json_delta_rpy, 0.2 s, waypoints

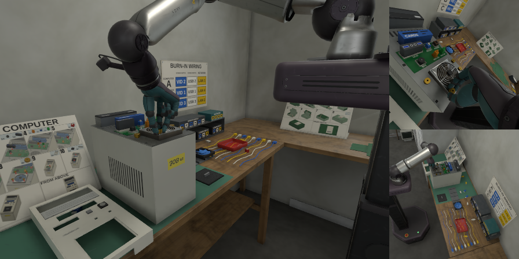R 410 253 274, 0 0 -100, 29 -96 0, 8, tips 16 34 124, 24 57 125, 6 58 125, -9 40 58, -21 40 53. Base. Camera -26 614 422, 63 -73 -26, -76 -65 0

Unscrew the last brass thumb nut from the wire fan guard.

{"arm": {"position": {"x": -0.3, "y": -0.7, "z": 0.7}, "rotation": {"roll": -0.4, "pitch": -0.2, "yaw": 40.0}, "grip": 0.00, "thumb": {"thumb_x": 0.5, "thumb_y": 13.6, "thumb_z": -4.3}, "index": {"index_x": -1.7, "index_y": -7.7, "index_z": -2.8}, "middle": {"middle_x": -0.3, "middle_y": -6.8, "middle_z": -2.9}, "ring": {"ring_x": -0.5, "ring_y": 0.5, "ring_z": -1.1}, "little": {"little_x": 0.3, "little_y": 0.1, "little_z": -0.1}}, "base": {"forward": -0.2, "left": -0.1, "turn_left": 0.0}}
